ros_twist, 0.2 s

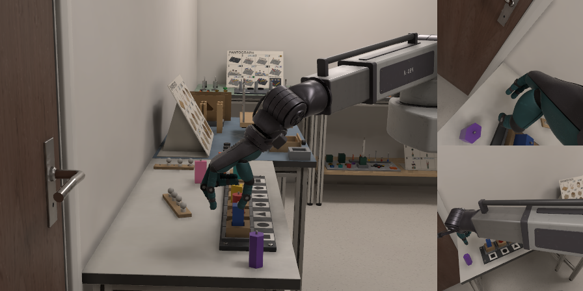R 584 448 130, 0 -1 -100, 100 2 0, 42, tips 15 19 122, 24 76 123, 6 76 123, -8 31 78, -18 33 70. Base. Camera 569 1588 504, 3 -98 -22, -100 -3 2

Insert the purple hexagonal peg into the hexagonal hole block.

twist: {linear: {x: 0.017, y: -0.003, z: -0.009}, angular: {x: 0.00, y: 0.02, z: 0.00}}
gripper: {position: 0.043}
thumb: {thumb_x: 0.000, thumb_y: 0.000, thumb_z: 0.000}
index: {index_x: 0.000, index_y: 0.000, index_z: 0.000}
middle: {middle_x: 0.000, middle_y: 0.000, middle_z: 0.000}
ring: {ring_x: 0.000, ring_y: 0.000, ring_z: 0.000}
little: {little_x: 0.000, little_y: 0.000, little_z: 0.000}
cmd_vel: {linear: {x: -0.057, y: 0.019}, angular: {z: 0.00}}
